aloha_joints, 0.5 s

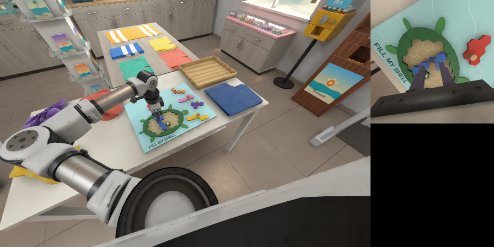R joints -59 94 91 114 87 87 29, 693 14 63, 0 0 -100, 99 10 0, 34. Torso joints 599. Camera 241 -19 581, 57 -16 -81, -26 -97 0
[-1.022, 1.634, 1.593, 1.984, 1.523, 1.526, 0.510, 0.31, 0.599]

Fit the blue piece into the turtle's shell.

[-1.016, 1.608, 1.637, 1.981, 1.565, 1.496, 0.497, 0.22, 0.599]
